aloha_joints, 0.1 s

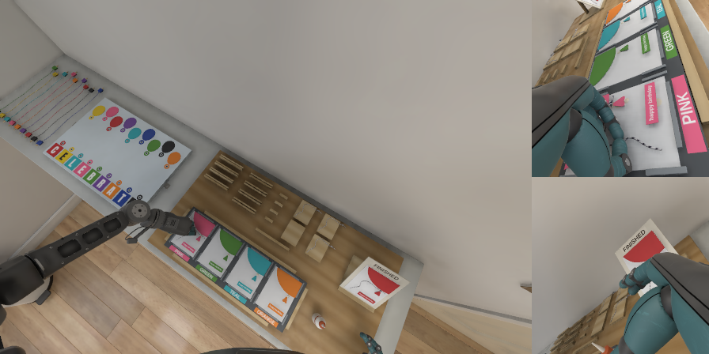R joints -37 55 -81 87 62 99 48, -23 -251 145, 63 76 -13, 77 -64 -1, 96, tips 16 -12 123, 24 106 124, 6 106 126, -10 40 66. L joints 16 64 -63 90 109 -46 -104, 304 311 20, 0 -3 -100, 13 99 -3, 0, tips 17 -38 106, 19 -52 107, 7 -44 67, -10 -42 60. Torso joints 676. Base. Head 3 69. Camera 216 3 874, 36 2 -93, 4 -100 0
[0.273, 1.115, -1.097, 1.569, 1.907, -0.802, -1.810, 0.00, 0.017, -0.038, 0.106, 0.019, -0.052, 0.107, 0.007, -0.044, 0.067, -0.010, -0.042, 0.060, -0.646, 0.951, -1.418, 1.521, 1.087, 1.734, 0.842, 1.00, 0.016, -0.012, 0.123, 0.024, 0.106, 0.124, 0.006, 0.106, 0.126, -0.010, 0.040, 0.066, 0.676, 0.000, 0.000, 0.000, 0.045, 1.201]

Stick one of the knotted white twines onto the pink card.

[0.273, 1.114, -1.097, 1.568, 1.907, -0.802, -1.811, 0.05, 0.017, -0.031, 0.107, 0.018, -0.061, 0.107, 0.007, -0.044, 0.069, -0.010, -0.041, 0.062, -0.646, 0.951, -1.418, 1.521, 1.087, 1.734, 0.842, 1.00, 0.015, -0.012, 0.123, 0.024, 0.106, 0.124, 0.006, 0.106, 0.125, -0.010, 0.040, 0.065, 0.676, 0.000, 0.000, 0.000, 0.043, 1.201]
